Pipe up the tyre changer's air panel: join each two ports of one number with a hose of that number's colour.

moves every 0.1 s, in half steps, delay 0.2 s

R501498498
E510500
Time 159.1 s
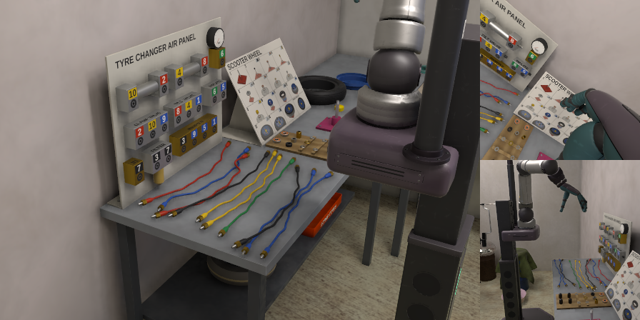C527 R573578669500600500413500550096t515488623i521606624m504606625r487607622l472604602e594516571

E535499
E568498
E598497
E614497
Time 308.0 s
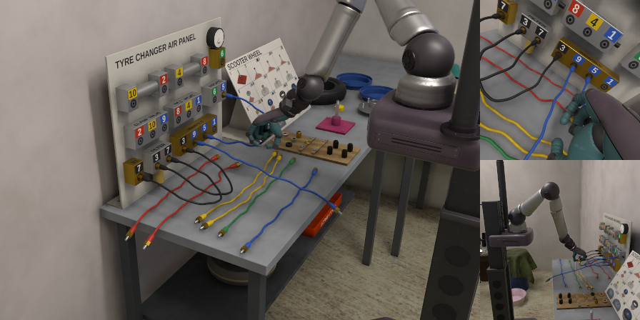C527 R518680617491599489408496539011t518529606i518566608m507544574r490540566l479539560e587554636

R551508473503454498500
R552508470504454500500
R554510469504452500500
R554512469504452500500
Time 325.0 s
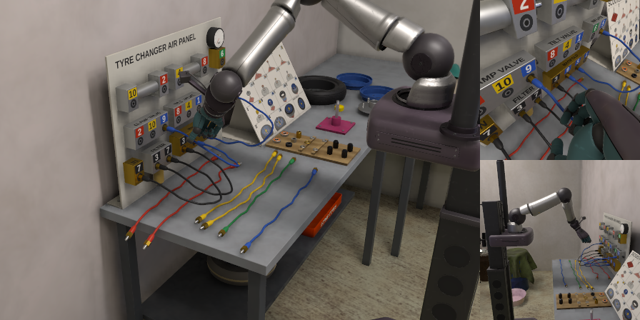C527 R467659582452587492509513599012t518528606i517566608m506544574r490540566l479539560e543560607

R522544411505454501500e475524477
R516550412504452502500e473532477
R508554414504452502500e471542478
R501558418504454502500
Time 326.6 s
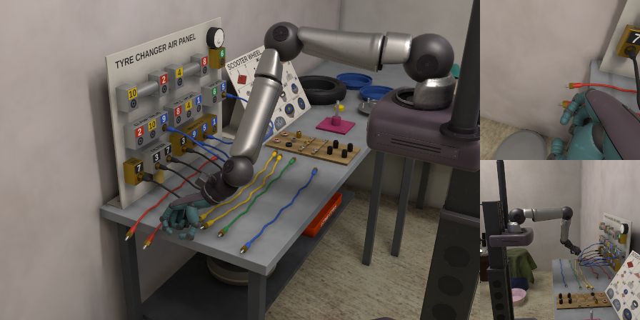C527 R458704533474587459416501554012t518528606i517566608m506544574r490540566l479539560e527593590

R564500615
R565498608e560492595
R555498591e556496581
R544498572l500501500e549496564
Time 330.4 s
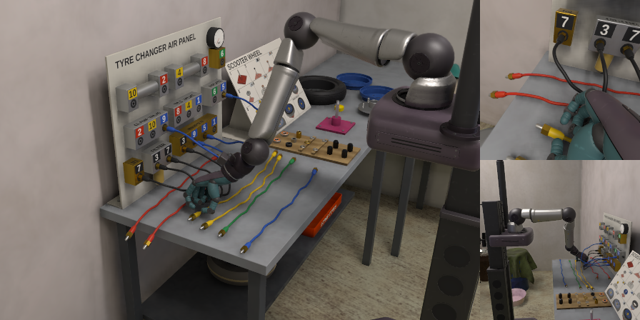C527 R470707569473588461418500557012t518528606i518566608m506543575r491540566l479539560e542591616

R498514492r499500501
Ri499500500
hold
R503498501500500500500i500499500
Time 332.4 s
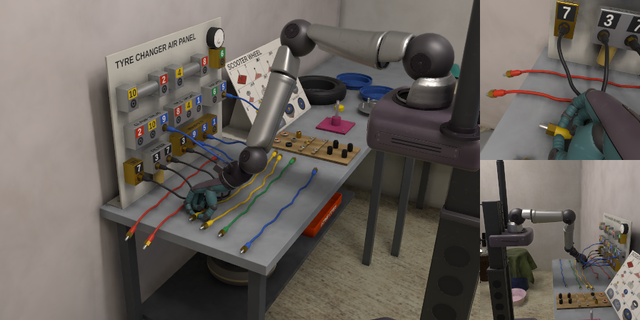C527 R469710568471588462421500561001t518534606i518557608m506543569r490540561l479539555e539595613

R455476422t501508496i502491495m500500497r500501497l500501498
R446480402t501510495i502490494m500500497l500501498
R441484391t502512494i502488493m500501498r500501498
R449486384499504498500t501513493i502487492r500501498l500501499
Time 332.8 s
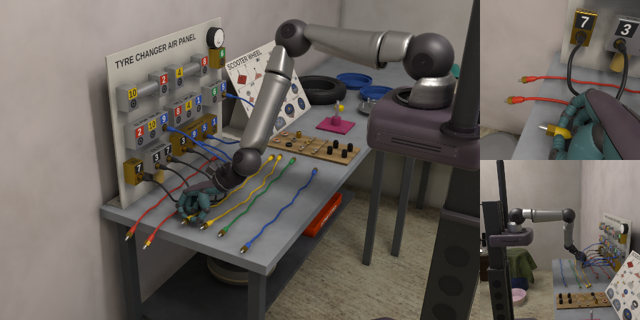C527 R463707558471588462421500561001t517534606i519557608m506543565r490540558l478540553e535594607

R465482384496508498500t501512494i502488493m500501499l500501499e465500407
R506462406494518494500t501508497i501492496m500501499r500501499
R547440438495524491500t502509495i499491495r500502499
R575418478498530489500t502508496i496493496
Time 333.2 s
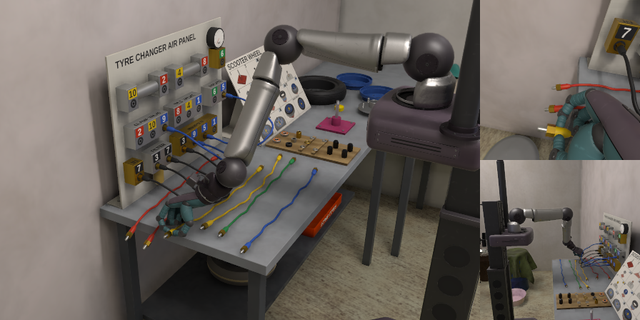C527 R455706540471588462422502563001t517534606i522556608m506544563r490541557l478541551e527594590

R583406503502530492500i500492495
R583398519505530493500t502510495i501490495e518414515
R581394525508528493500t502512493i502488493
R580394530509528495500t502513492i501487492
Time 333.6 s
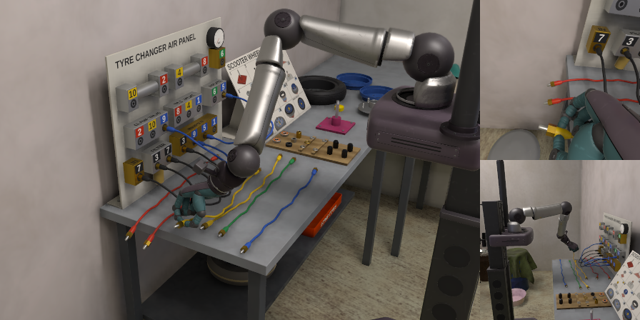C527 R464693533470589465433506574002t517534607i519556608m506545562r490543556l478541551e527583586

R578392531509528495500t502515491i499487491
R577394534509528495500t503516491i500485491
R576392535509528492500
R576394535509528492500e545418513
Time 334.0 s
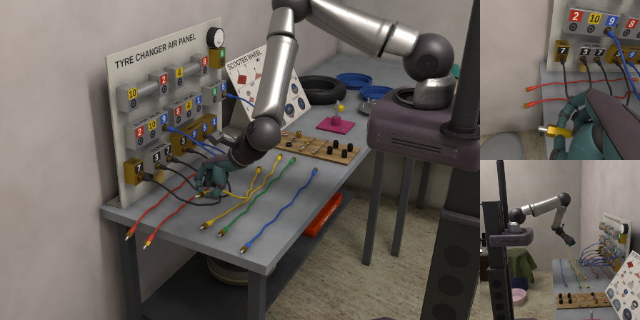C527 R479673538467591476449504586002t516534607i520556608m506545562r490543556l478541551e531567588

R575394538509528492500i503485490
R577396541508530491500
R576396544508530491500
R575398546507532489500
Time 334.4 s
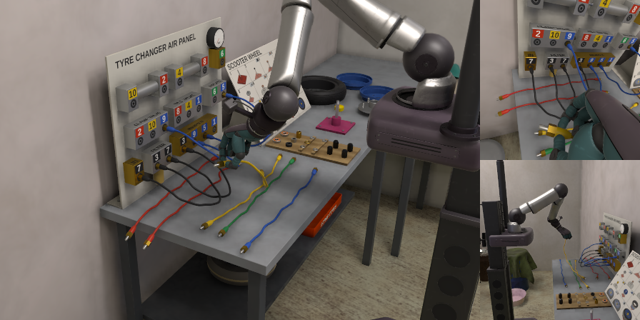C527 R492655544468594486464501593002t516534607i519556608m506545562r490543556l478541551e539552590

R577402553506532487500
R578406559504534486500
R579414568503536485500e590438531
R576426579501538481500
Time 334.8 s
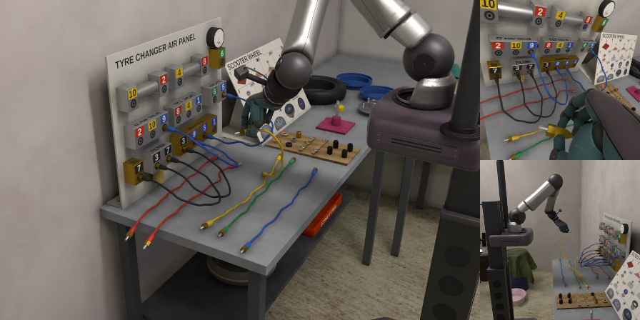C527 R504638553472596496482499598002t516534607i519556608m506545562r490543556l478541551e551538593

R571440591498540480500
R560462604495540480500
R547484614492542482500
R518512615493542488500
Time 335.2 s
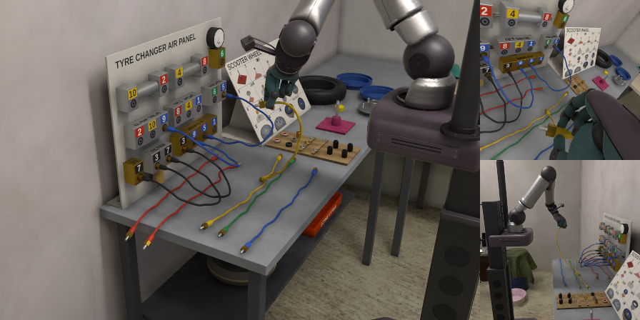C527 R516627564480598500501500600002t516534607i519556608m506545562r490543556l478541551e567528598

R487532609495542496500
R452552593502538503500t502512494i502488493e459550540
R427562574506534510500t501510495i501490494
R411568558511526515500t502511494i503489493
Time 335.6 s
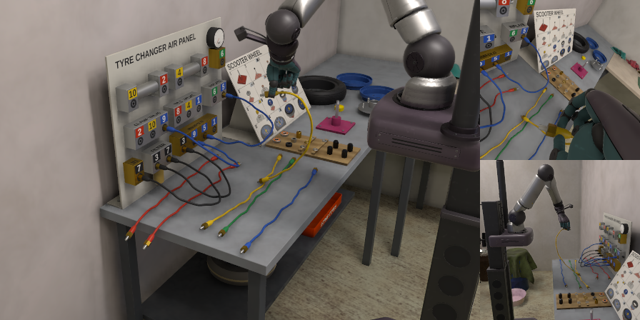C527 R519628586488599500529503596002t516534607i519556608m506545562r490543556l478541551e576527606

R406568552513522518500t502513493i503487492
R405566555512518521500t502515492i503486491
R409564562509514523500t502516491i503485490
R414560575505510525500
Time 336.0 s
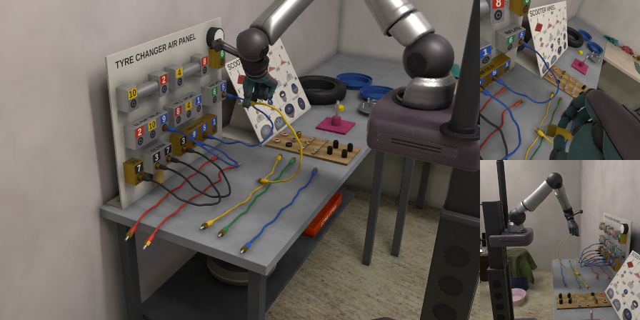C527 R504640597481598508544501590002t516534607i519556608m506545562r490543556l478541551e563538610

R420554586499506526500
R425550594496504525500e494552541
R429546597493502525500e501554546
R429546592492500523500
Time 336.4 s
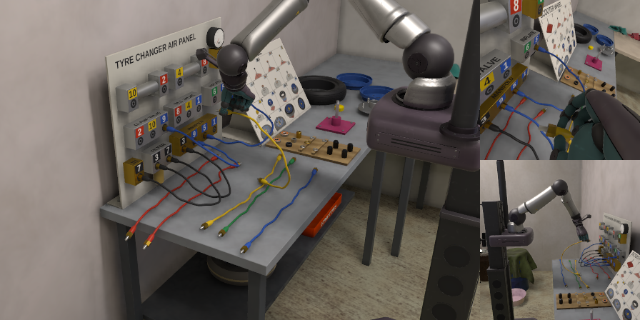C527 R488650610469594511550506587002t516534607i520556608m506545562r490543556l478541551e555548612

R428544583493500520500
R434540566496500514500
R445530545499500510500
R466518524
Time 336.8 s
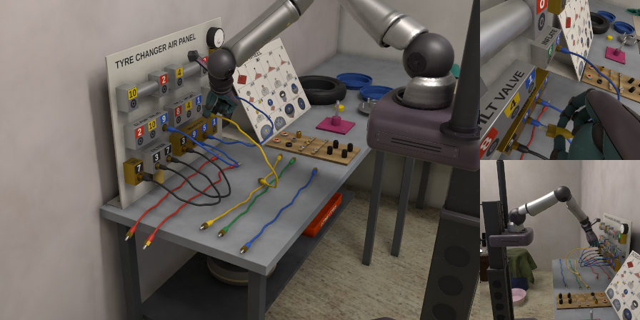C527 R475659625458590508549516586002t516534607i520556608m506545562r490543556l478541551e555558619

hold
Rt502512494i501488493
Rt501507497i500492496
hold
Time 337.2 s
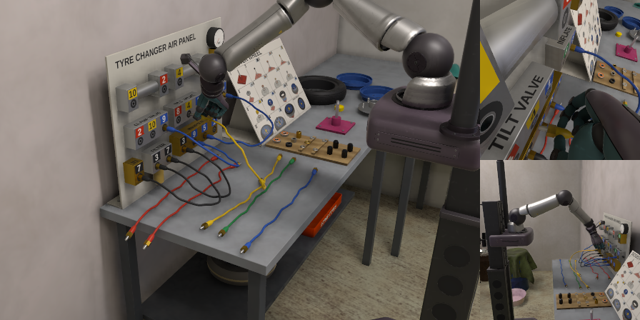C527 R469662630455589507549517586002t516534607i520556608m506545562r490543556l478541551e552564620

Rt502507496i499493496
Ri502492495
hold
hold
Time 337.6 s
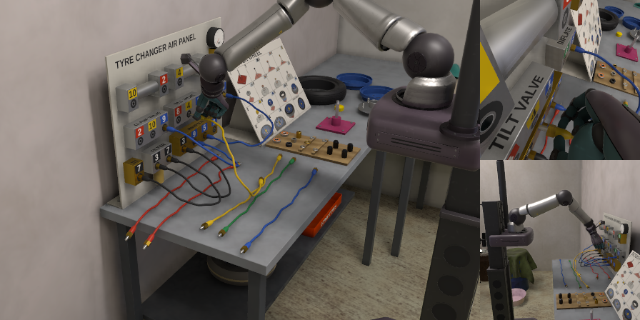C527 R469662630455589507549517586002t516533607i519556608m506545562r490543556l478541551e552564620

hold
hold
R501498502499508498500
R499500503498516497500
R498500501498522497500
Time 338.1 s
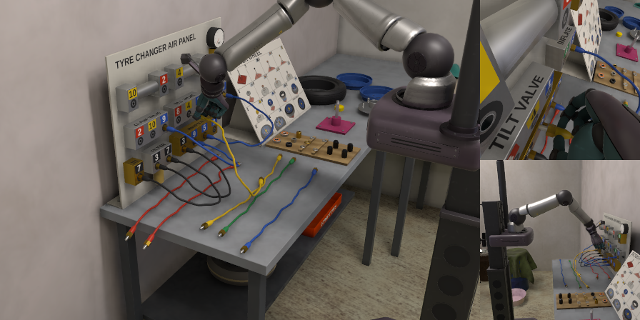C527 R469662630455589507549517586002t516533607i519556608m506545562r490543556l478541551e552564620

R498502501498522497500
R499500503
R498500504497508499500
R496498505
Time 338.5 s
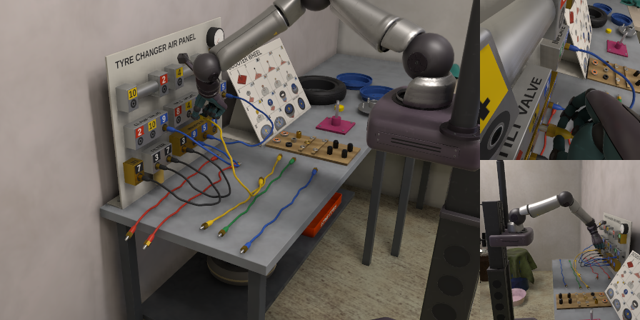C527 R469662630458590511556517581002t516533607i519556608m506545562r490543556l478541551e549566618

R494498506
R494498506
R494496506t500508496i501492496
R494494506
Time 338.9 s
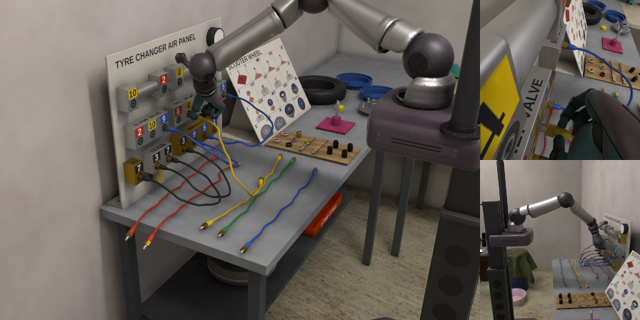C527 R468662631459590512561518577002t516533607i519556608m506545562r490543556l478541551e548568618

R492492507
R491494508t501509495i501491495
R486494508t502511494i502489494
R484496509t502512493i502488492
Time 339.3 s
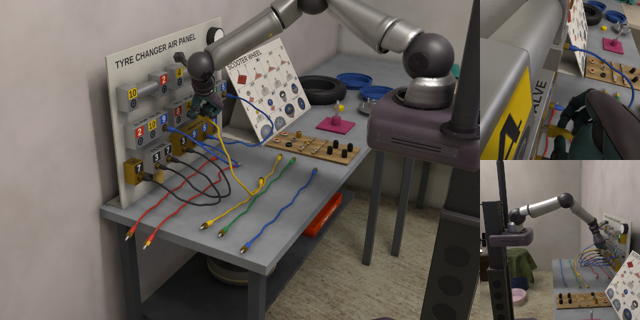C527 R466662632459590512561518577002t515534607i519556608m506545562r490543556l478541551e548568617

R482496508t503513493i500486491
R481494507t505515492i497485491
R481496507t507515492i501484490
R482496506
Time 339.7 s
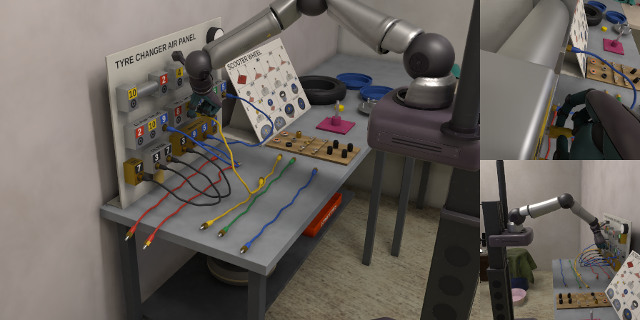C527 R465662633459591512561518577001t512535605i521557608m506545562r490543556l478541551e547569617

R483496503
R491498501
R499498498
R505498497
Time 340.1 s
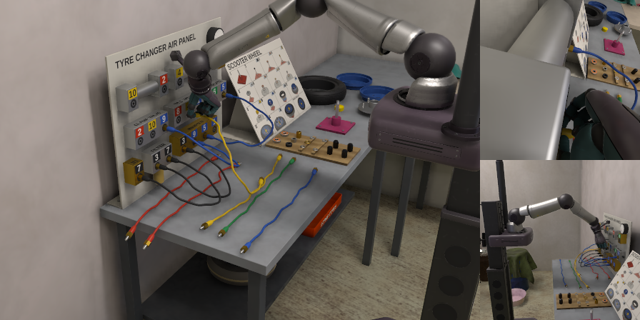C527 R464661633459591512561518577000t511536605i518557609m506545562r490543556l478541551e546570617

R509498495
R509498495
hold
Rt505511495i503487493
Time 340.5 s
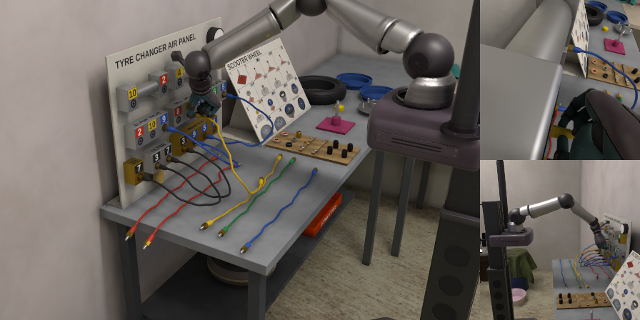C527 R464662633459590512561518577001t512535605i518557609m506545562r490543556l478541551e547569617

Rt504507497i502492496
Rt504508496i502490495
Ri502492495
Ri501490494
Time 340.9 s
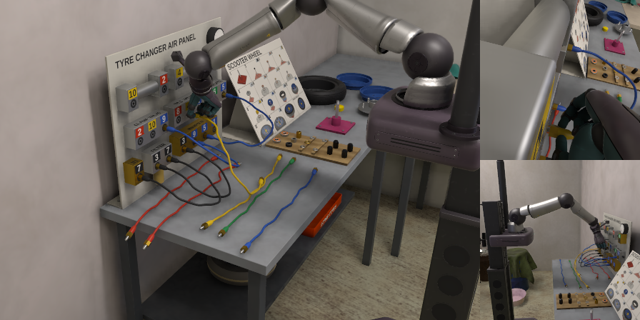C527 R465661633459590512561518578001t514535606i518557609m506545562r490543556l478541551e547568617

R504498502t503512493i502487492
Rt503515492i503485491
R502498503t504517491i504483489
R498498504t503513494i501487492l500501499
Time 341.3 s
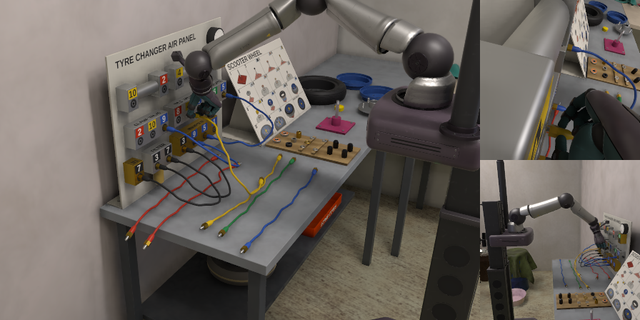C527 R465661633459590512561518578001t514535606i519557609m506545562r490543556l478541551e547568617

R492498507t504510494i502489493
R489498509t504511494i501488492
R480496509t504513493i499487491l501500500
R475494510t506515492i496485490
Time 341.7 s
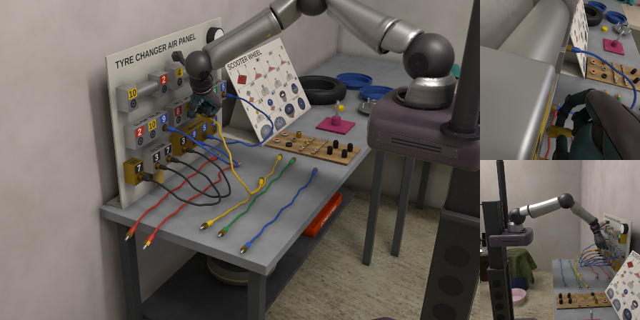C527 R465662633459591512561518577001t513535606i524556609m506545562r490543556l478542550e547569617

R479494508t508517491i497483489
R485494506t510518490i503480486
R492496502501498502500t511520489i504478485
R502496499
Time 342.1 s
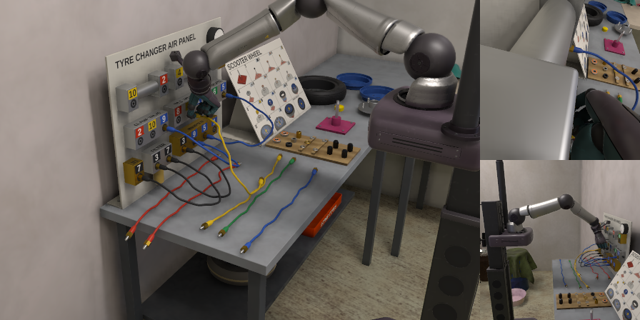C527 R464662634459591512561518577000t509536605i519557609m506545562r490543556l478542550e546570617

R507496496
R509498495t510520488
R506498494
hold
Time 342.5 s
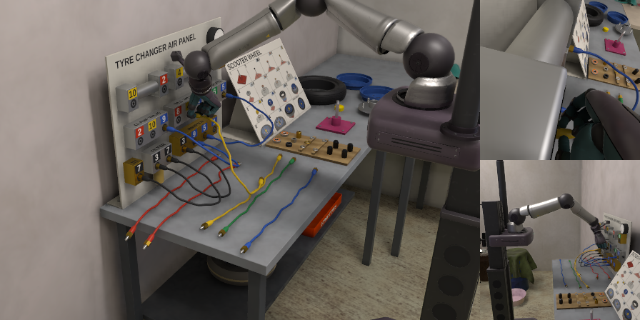C527 R464662634459590512561518578000t510536605i518557609m506545562r490543556l478542550e547569617

R505496497t508517490i504482488
Rt507513493i503486491m500500499r499501499
Rt506510495i502489493
Rt506512494i503487492
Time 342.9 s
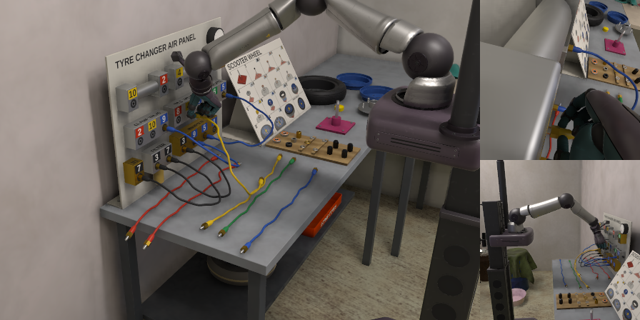C527 R465662633459590512560518578001t512535606i518556609m506545562r490543556l478542550e547569617

Rt505514492i503485490m500500501
Rt505513493i503487492
R503498501t505516491i503484489r500499500
R499498503t506518490i504482488
